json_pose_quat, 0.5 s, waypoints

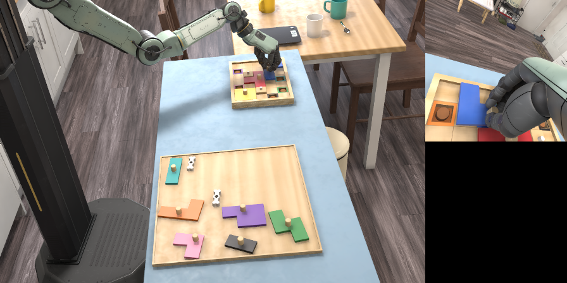R 717 361 860, 5 7 -100, 95 -31 2, 6, tips 20 42 148, 31 67 150, 8 69 150, -14 52 67. Base. Camera 747 -1364 1848, -13 78 -61, 99 9 -9
{"arm": {"position": [0.717, 0.361, 0.860], "rotation": [0.015, -0.809, -0.586, -0.041], "gripper": 0.006, "thumb": [0.020, 0.042, 0.148], "index": [0.031, 0.067, 0.150], "middle": [0.008, 0.069, 0.150], "ring": [-0.014, 0.052, 0.067]}, "base": [0.000, 0.000, 0.000]}

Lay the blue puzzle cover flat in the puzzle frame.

{"arm": {"position": [0.716, 0.360, 0.850], "rotation": [0.017, -0.819, -0.572, -0.043], "gripper": 0.000, "thumb": [0.020, 0.046, 0.147], "index": [0.031, 0.065, 0.149], "middle": [0.008, 0.066, 0.148], "ring": [-0.014, 0.051, 0.068]}}
